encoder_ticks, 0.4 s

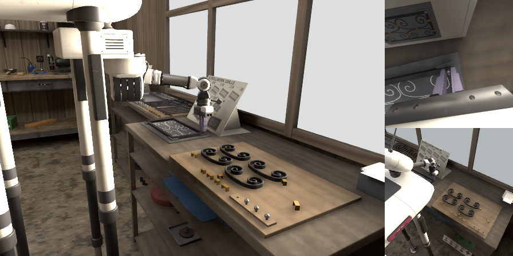R joints -79 92 97 107 90 82 -28, 679 209 40, 1 -1 -100, 1 -100 1, 12. Torso joints 625. Base. Camera -26 -930 434, 47 84 -28, 87 -49 1
1154,3092,3157,3261,3076,2979,1724,12,625,0,0,2048

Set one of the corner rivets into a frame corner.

1154,3090,3161,3262,3082,2975,1722,0,625,0,0,2048
